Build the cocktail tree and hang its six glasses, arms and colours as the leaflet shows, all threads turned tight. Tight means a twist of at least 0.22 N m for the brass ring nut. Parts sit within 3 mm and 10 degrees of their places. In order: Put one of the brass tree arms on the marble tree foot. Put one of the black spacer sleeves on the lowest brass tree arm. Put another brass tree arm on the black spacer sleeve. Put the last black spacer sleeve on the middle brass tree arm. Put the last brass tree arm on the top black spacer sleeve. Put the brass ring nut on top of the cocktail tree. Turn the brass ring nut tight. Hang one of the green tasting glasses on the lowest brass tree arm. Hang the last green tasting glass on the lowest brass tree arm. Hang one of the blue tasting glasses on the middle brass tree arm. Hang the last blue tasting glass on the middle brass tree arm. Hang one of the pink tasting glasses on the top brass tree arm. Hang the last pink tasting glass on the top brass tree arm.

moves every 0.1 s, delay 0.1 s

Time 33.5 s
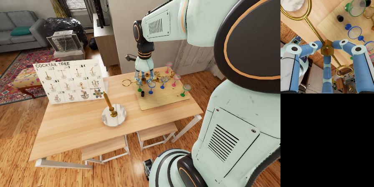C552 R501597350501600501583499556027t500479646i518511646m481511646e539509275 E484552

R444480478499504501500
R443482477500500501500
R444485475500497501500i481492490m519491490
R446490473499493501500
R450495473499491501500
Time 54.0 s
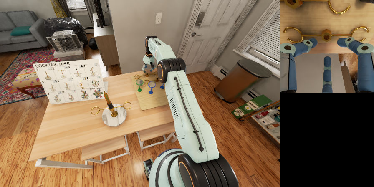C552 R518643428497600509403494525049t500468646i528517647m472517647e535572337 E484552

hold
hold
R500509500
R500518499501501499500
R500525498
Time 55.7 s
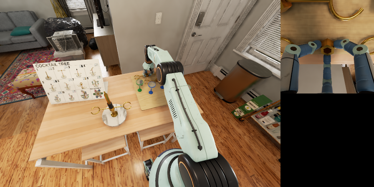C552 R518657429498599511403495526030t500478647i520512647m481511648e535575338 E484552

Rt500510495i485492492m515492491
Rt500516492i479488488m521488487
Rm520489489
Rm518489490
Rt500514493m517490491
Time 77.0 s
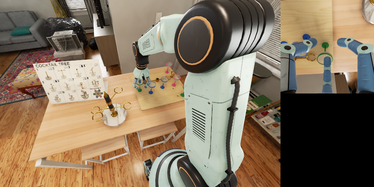C552 R507625369499600499404500528049t500467646i528516647m472516647e534522300 E484552

R533510555501492500500
R534514554501492500500
R535519552501494499500
R535523548502497499500
R536526542502501500500
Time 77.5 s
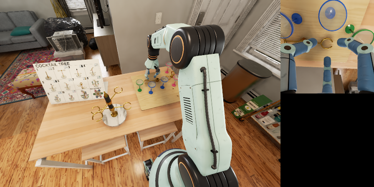C552 R525632398500600498401500516049t500467646i528516647m472516647e540540321 E484552

R537528536501505500500
R530524526501506499500
R520517516501505499500
R510509507501503500500
hold
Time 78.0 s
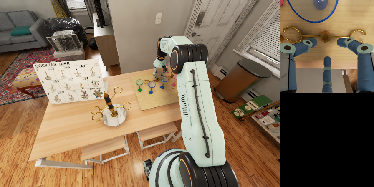C552 R540643413500600499403500523049t500467646i528516647m472516647e546554331 E484552

hold
hold
R499509499500502499500
R499519497501503499500
R499526498501502500500
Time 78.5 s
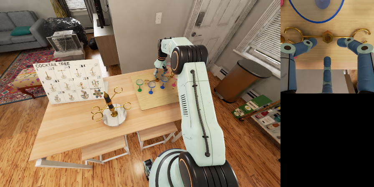C552 R540645413500600500403500524049t500467646i528516647m472516647e545554331 E484552

R500526499500501500500
R500522500500501500500
R500515500
R500507500
hold
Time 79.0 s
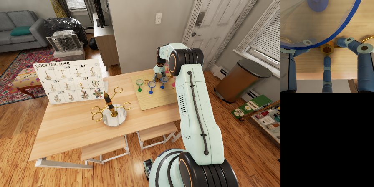C552 R540657412500600500404500527049t500467646i528516647m472516647e545558333 E484552

hold
hold
Rt500511500i490494500m510494500
hold
Rt500512500i489494500m511494500
Rt500501500i497498499m503498499
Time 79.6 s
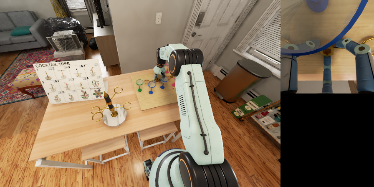C552 R540658412500600500404500527031t500476647i520512647m480512647e545558333 E484552

Rt500506497i492495495m508495495
Rt500512494i484491491m516490491
Rt500517492i480489488m520488488
Ri481489489
hold
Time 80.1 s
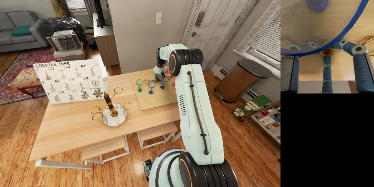C552 R540658412500600500404500527027t500478646i518510645m482511646e545558333 E484552

hold
R500490500
R499478499
R496463496500499500500
R492451492500498500500
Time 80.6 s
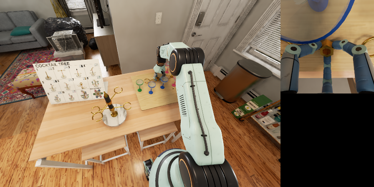C552 R540651412500600500404500526027t500478646i518510645m482511646e545553331 E484552

R487445488500496500500
R482445483499493500500
R477448478499488500500
R473451474499485500500
R469457470499481499500
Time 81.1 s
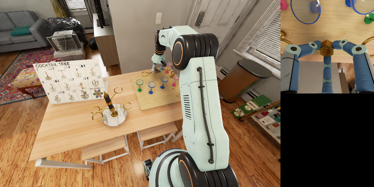C552 R532625405500600501401500515027t500478646i518510645m482511646e542539321 E484552

R466462467500478499500
R463468464499475500500i482490490
R461473462499473500500m518488489
R460477461499472500500
R458478459499472500500
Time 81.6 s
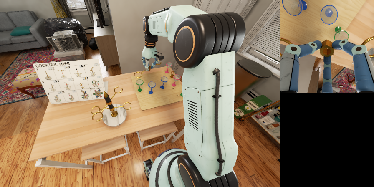C552 R511605384501600501405501468027t500478646i518510645m482511645e535522301 E484552

R458480459499472500500
R459481459499471500500
R459482459499471500500
R458483459499471500500
R458484459499470501500t500516492m517487490
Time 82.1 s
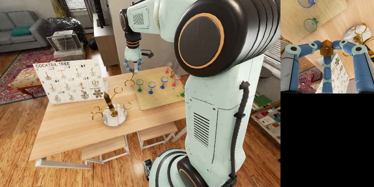C552 R489594362501600501435501424027t500478646i518510645m482511645e531515286 E484552

R458485458499470501500
R458488457500470500500
R459492457500470500500
R462497459499471500500
R467501463499474500500
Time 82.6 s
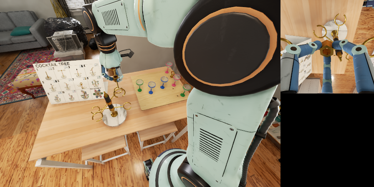C552 R466588339501600501487501401027t500478646i518510645m482510646e528513277 E484552

R476503473499481501500
R485504482499488501500
R493503492499494501500
hold
hold
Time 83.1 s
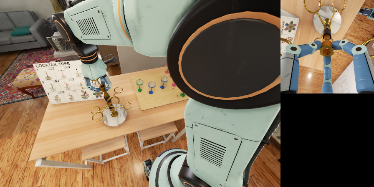C552 R457589328500600500514500401027t500478646i518510645m482510646e526513276 E484552

hold
R501505500502502500500
R501510500503503500500
R501513499502502500500
R500515500
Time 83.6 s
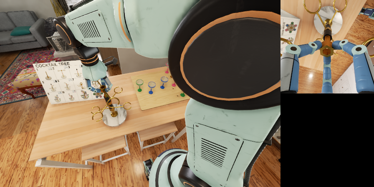C552 R457592328500600503511503401027t500478646i518510645m482510646e526512275 E484552

R500516500
R500515500
R500514500
R500513500t500516492i483489491
R501509501
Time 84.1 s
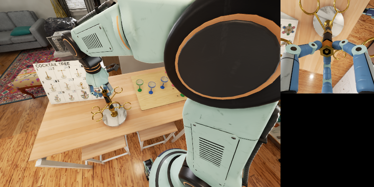C552 R457600328500600503511503401027t500478646i518510645m481510646e525513276 E484552

hold
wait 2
Rt500508497i491494496m510493496
R501499501t500499500i500500501m501500500
Rt500498500i502501500m498501500
R500499501t500496500i503502500m497502500
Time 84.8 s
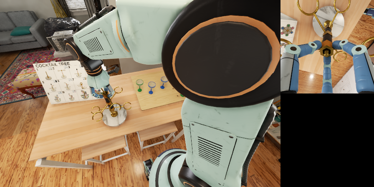C552 R457602328500600503511503401029t500477646i519511646m480512646e525513276 E484552

Rt500493500i507504499m495503499
Ri507504500m494503499
Rm496502500
R500498500t500494501i507504501m494503501
R500489500t500493501i507504501m494504501
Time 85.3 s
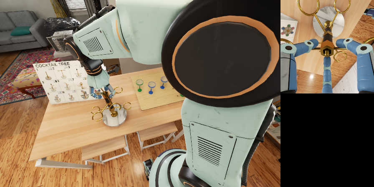C552 R457601328500600503511503401046t500469646i527516646m473515646e524513276 E484552

R502479500
R507471505500501500500t500496500
R515469513500503500500m498501500
R529480526500505500500t500499500
R541494537500506500500
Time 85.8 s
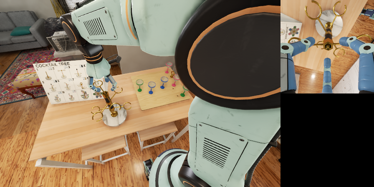C552 R464588334500600503506503400059t500462647i532519647m468519647e529512276 E484552

R546504541501507500500
R548510541501507500500
R548515541502507501500
R548517540502506501500
R547518540502506500500
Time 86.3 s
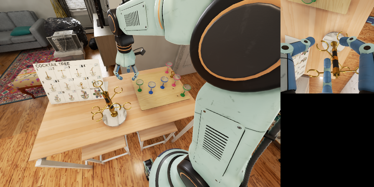C552 R487593354498600504495504400059t500462647i532519647m467519647e534512279 E484552

R546519540502507500500
R546519540502507500500
R547519540502507500500
R547520540502507501500
R546520540502507501500
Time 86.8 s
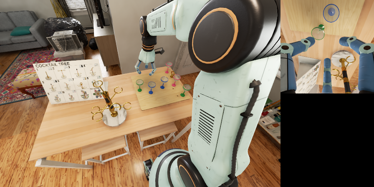C552 R513603376497600506482506402059t500462647i532519647m467519647e538516290 E484552

R546520540502507500500
R547521540501507501500
R547522540501507501500
R546522539502507500500
R546523538502507500500
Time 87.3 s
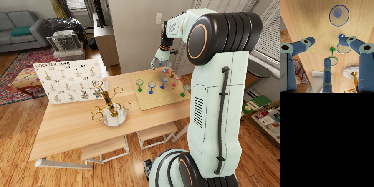C552 R541615400496600508468507406059t500462647i532519647m467519647e547528311 E484552

R546524538501508501500
R547525537501509501500
R547527536501510501500
R546528533501510501500
R543528529500510500500
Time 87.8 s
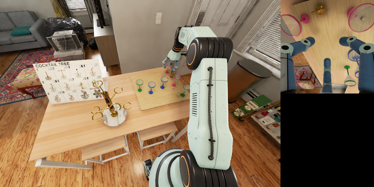C552 R566629419495599509452506412059t500462647i532519647m467519647e559550329 E484552

R532523521500509500500
R521517513501507500500
R510508506
R503503502
R500500501500500500500
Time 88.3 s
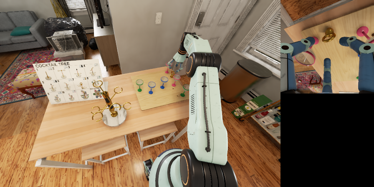C552 R576636426496599510444506418059t500462647i532519647m467519647e565562335 E484552

hold
hold
R500509500
R500520500
R500529500
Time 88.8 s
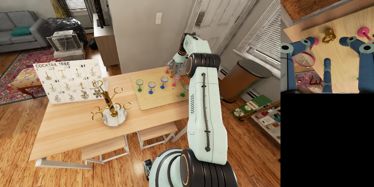C552 R577640426496599510444506418059t500462647i532519647m467519647e565564335 E484552

R500534500
R500532500
R500529500
R500521501
R499515500
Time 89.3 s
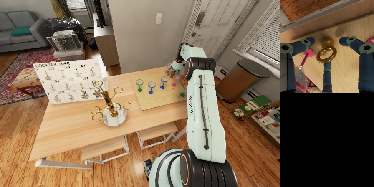C552 R577656426496599509444505418059t500462647i532519647m467519647e565570337 E484552

R499507500
R500502500
hold
hold
Rt500506500i495497500m505497500
Rt500512500i489494500m510494500
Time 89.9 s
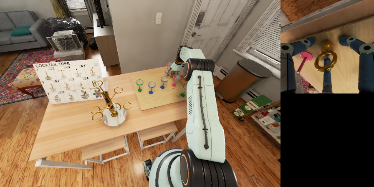C552 R576658426496599510444506418057t500463647i531518647m468519647e565571338 E484552

Rt500512500i489494500m510494500
Rt500513500i489494500m510494500
Rt500511500i491494500m510494500
Rt500505498i493496497m506496498
Rt500511495i486491493m514492493
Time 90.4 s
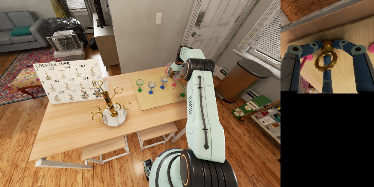C552 R576658426496599510444506418026t500480647i518510647m481511647e565571338 E484552

Rt500517491i479488487m521488487
Rt500517491i479488487m521488487
Rt500517491i478488486m522487487
hold
Rt500516492
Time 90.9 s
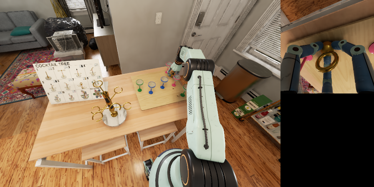C552 R576658426496599510444506418022t500482645i516509646m482510645e565571338 E484552

hold
R500498500
R500489500
R499476499500499500500i478489487
R497459497500497500500
R494446495500495500500
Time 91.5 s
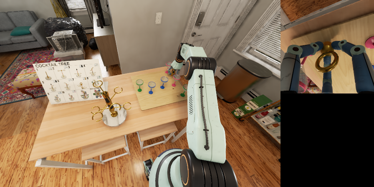C552 R576648426495599510445506416022t500482645i516509646m482510645e564566336 E484552

R491438494500493499500
R489437492500491499500
R488437491500491499500
R487438489500491499500
R484438488500491499500
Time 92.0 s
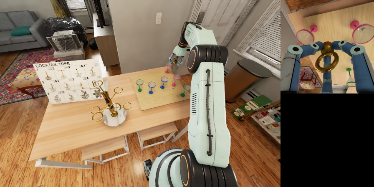C552 R570614421496599510459508409022t500482645i516509646m482510645e561550329 E484552

R480441485499492500500
R476443482499492500500
R472447479499492500500
R467451475499493500500
R462455471499493500500
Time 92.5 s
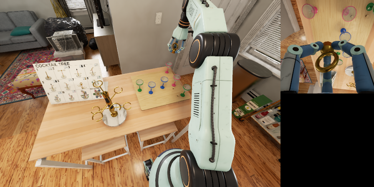C552 R556584411495599509473507404022t500482645i516509646m482510645e554537320 E484552

R459462469499493500500
R456467466499493500500
R454473464499492500500
R452478463499491501500
R451483463498491501500
